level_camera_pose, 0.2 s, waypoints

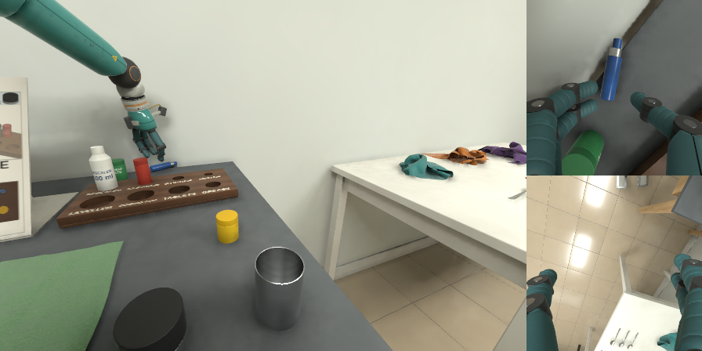R 341 -133 -34, 0 100 0, -70 0 72, 126, tips 0 -75 146, 12 74 147, -12 74 147. L -344 167 635, 1 96 28, 84 14 -52, 36, tips 0 27 146, 12 -26 147, -12 -26 146. Base. Head 46 21. Camera 1078, 0 35 94, 100 0 0
R585467242500600500430500572126t500500500i500500500m500500500 L414542409501596528584514448036t500500500i500500500m500500500 B500500500 E500500

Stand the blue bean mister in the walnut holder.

R585467241501600501430500572126 L414543409501596528584515448035m500499501
